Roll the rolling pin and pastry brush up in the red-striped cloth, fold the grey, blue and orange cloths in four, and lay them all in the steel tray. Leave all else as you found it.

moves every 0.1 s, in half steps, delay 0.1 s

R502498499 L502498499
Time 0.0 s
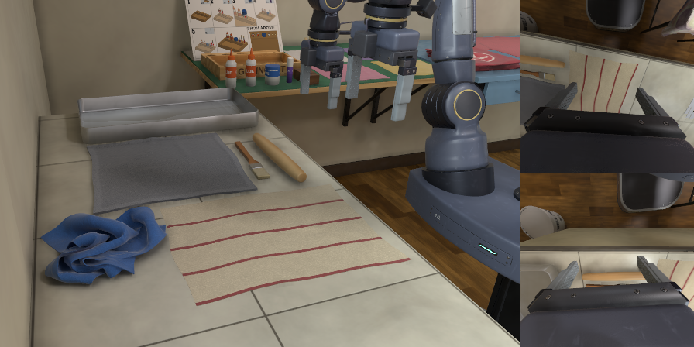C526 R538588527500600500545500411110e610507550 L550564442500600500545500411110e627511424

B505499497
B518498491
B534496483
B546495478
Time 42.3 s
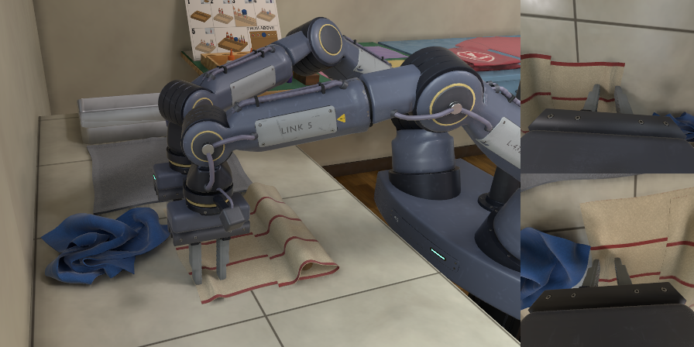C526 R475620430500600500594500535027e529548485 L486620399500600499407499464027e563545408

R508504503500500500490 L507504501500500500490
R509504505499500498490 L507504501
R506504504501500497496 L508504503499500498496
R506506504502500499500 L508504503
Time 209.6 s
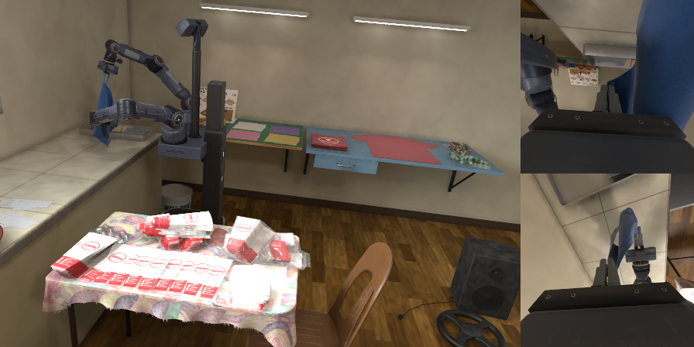C521 R273609852475597495590521462001e337578911 L289667847514539591401500515002e341617750

R510500503490534497500e496500505 L497490468492500501500
R510500503488534496500e497500510 L497488468492500501500
R509500504488534496500 L499486469492502501500
R508500503489534494500 L499488469493502502500
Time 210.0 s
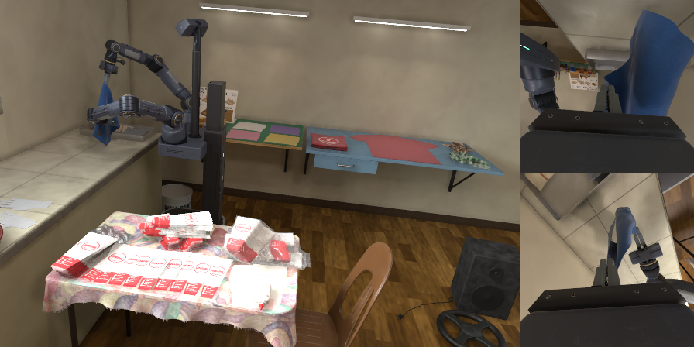C521 R275609853477597494578515439001e337577913 L288665839514545588401500516002e344612750

R508500503491534496500 L497488470493500502500
R508500503490532497500 L497486470492500501500
R509500504490532497500 L496486472492500501500
R509502504488532496500 L496486475492500501500
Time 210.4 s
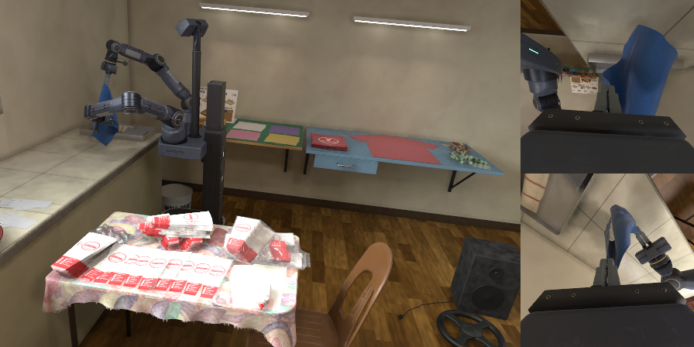C521 R276609853478597492561507421001e338576914 L287663832513550586401500516002e346608751

R509502504488534496500 L499486474492500501500
R508502506489534494500 L498486476493500502500
R508502506489532494500 L497486478494500501500
R506502505490534497500 L497484478492500501500
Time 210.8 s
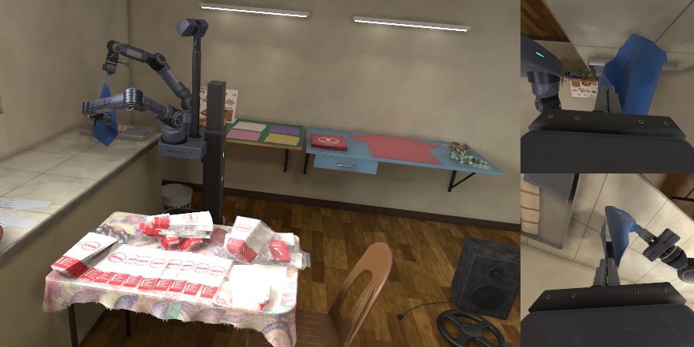C521 R277610854479597489539498408001e339575916 L286660827513554583401500515002e348604752

R509500504490534497500 L498484479492500501500
R509500504488532493500 L497484480492500501500
R509504504486532492500 L497484480492500501500
R508506506484532491500 L497484480490500503500
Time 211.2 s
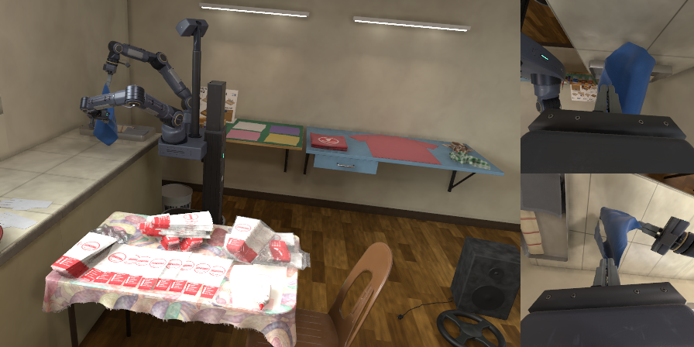C521 R278611854480597486515489402001e341574919 L285657822512560579401500515002e350600753

R510504507484532491500e499500522 L497482480489502502500
R510506507484532491500 L496482482490500500500
R510508507487530490500 L496482482492500501500
R508508509487532490500 L498482483490500503500
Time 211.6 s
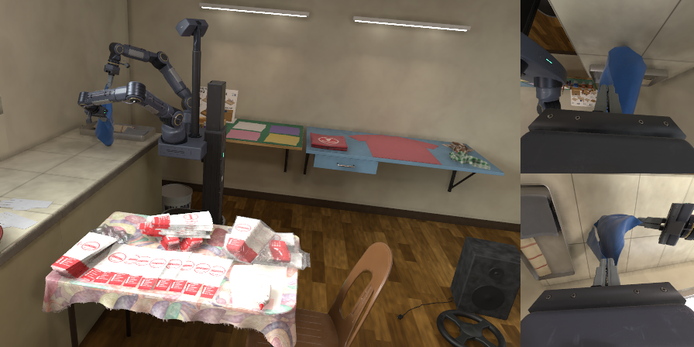C521 R280613855483597480490478403001e342573923 L284653817512565575401500516002e351596755

R510508510484532491500 L496480482489500502500
R510510510484532491500 L498478483489500502500
R508510509484532491500 L496478485490500503500
R508510509486532492500 L496480485490500503500
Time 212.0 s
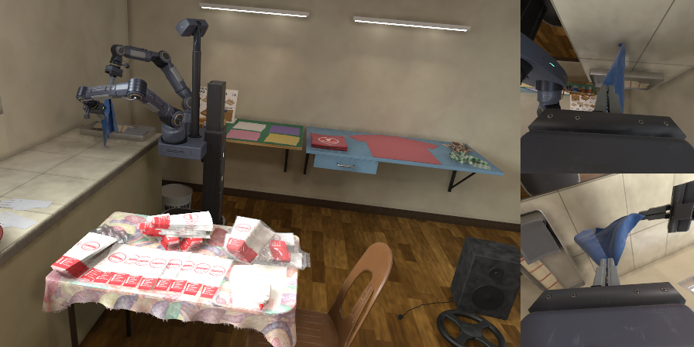C521 R281615857485595473465469411001e344571928 L283649813511571569401500515002e352592757

R508510509486532492500 L497482488492500501500
R508510509484532491500 L498480489492500501500
R506510509484532491500 L498480489489500502500
R507510508486532492500 L499482492489500502500
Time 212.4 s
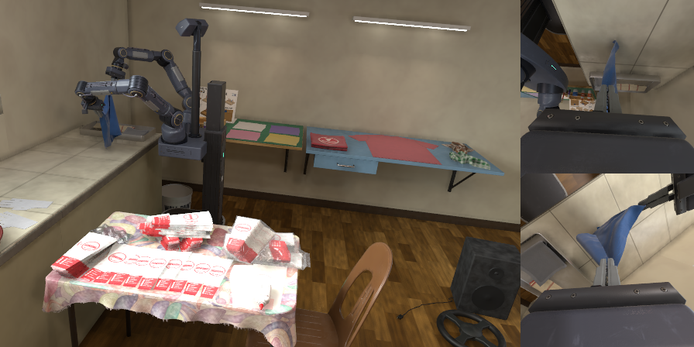C521 R282618858484593467443464426001e348570933 L282645810510576564401500515002e352589760

R507510508486532489500 L498482493490500503500
R508510506487528488500 L498482493492500501500
R508510506486526485500 L499482494490500500500
R509510504488526483500 L498484496489500502500
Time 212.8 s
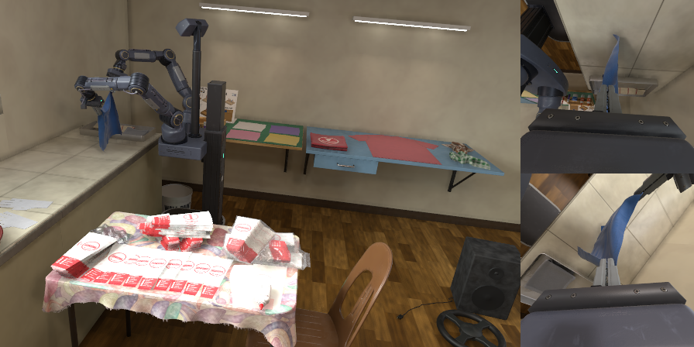C521 R284621859485591460423464447001e350569935 L281641808509581558401500515002e353586762

R509510504488526483500 L498484496489500502500
R509510504488526483500 L498484496490500503500
R506510505486526482500 L498482496490500503500
R506510505486524482500e498506516 L500482497489500502500
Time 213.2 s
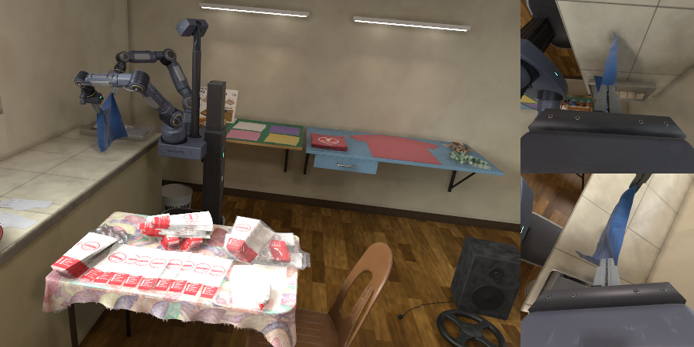C521 R285623860489588454410471467001e351569937 L280638807508586551401500515002e353583764

R508512506488524483500e498506516 L500484497489500502500
R506512505488524483500 L500484497489502502500
R508510503488526483500 L501484496489500502500
R508512503488526483500 L500484497490500503500
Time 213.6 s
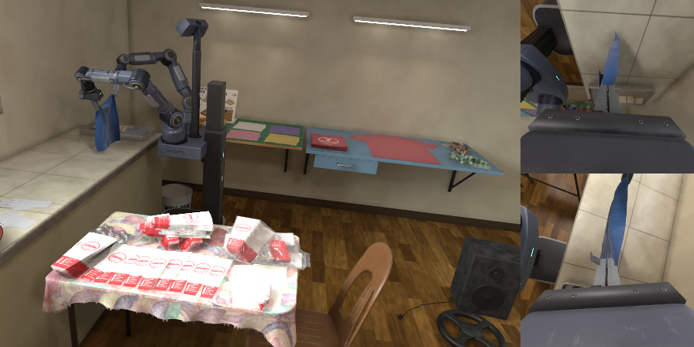C521 R286626860491586449403480484001e352569940 L279635806507589545401500516002e353581767

R508512503488526483500 L500484497490500503500
R505512504488524483500 L500486497489500502500
R505512504486524482500 L500486497489500502500
R505512504486526485500 L498484499492500501500
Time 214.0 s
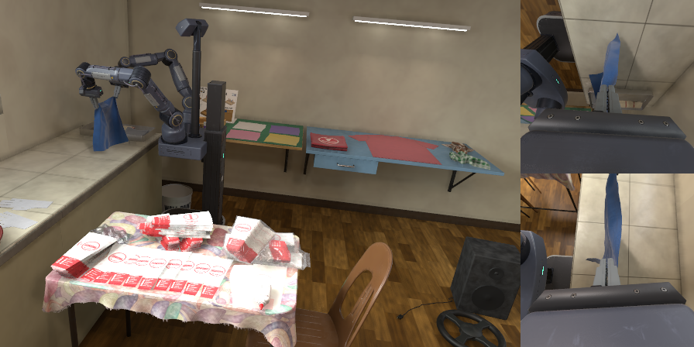C521 R287629861492581443400493504001e353569942 L278632805506592538401500516002e352579769

R506510502488524486500 L501486498492500501500
R506506502493514490500 L503490500
R503502502 L502496501497500500500
hold
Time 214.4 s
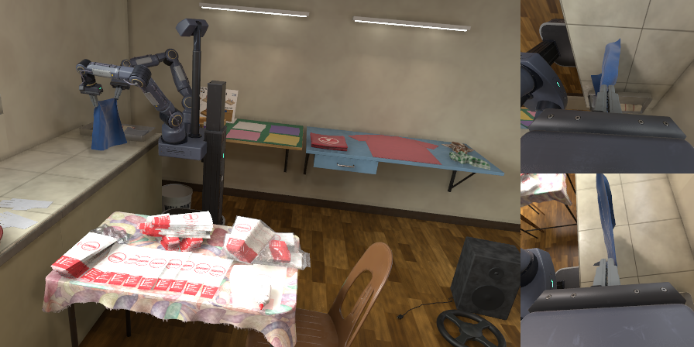C521 R287630861491579439401501515001e354569943 L278630804505594534401500515002e352578770

hold
hold
hold
hold
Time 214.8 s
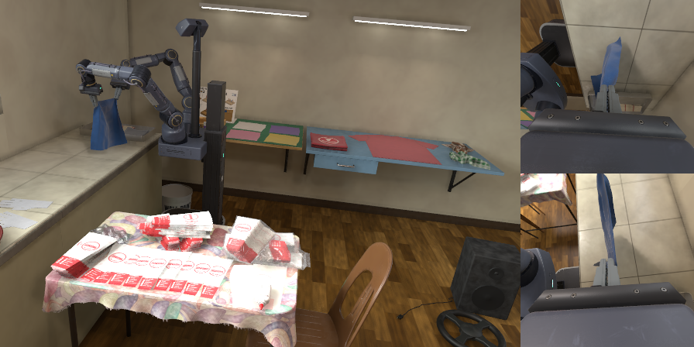C521 R287630861491579439401500515001e354569943 L278631804505594534401500515002e352579770

hold
hold
hold
hold
